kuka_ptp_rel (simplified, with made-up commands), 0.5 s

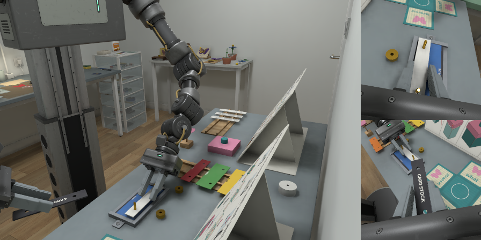R joints 48 62 -83 94 -26 21 -140, 472 -292 144, 21 76 -62, 96 -27 0, 27. L joints 35 17 -71 73 -28 -8 -148, 485 -45 31, 20 -75 -63, -96 -26 0, 27. Torso joints 884. Base. Camera 990 -407 487, -66 65 -37, 71 70 -3

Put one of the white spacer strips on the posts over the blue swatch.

R: PTP_REL {A1 0.00, A2 -0.01, A3 0.00, A4 -0.05, A5 -0.01, A6 0.04, A7 -0.01}
R: GRIP(22.5)
L: PTP_REL {A1 0.09, A2 -0.30, A3 -0.11, A4 -0.74, A5 0.02, A6 0.45, A7 -0.18}
L: GRIP(42.0)
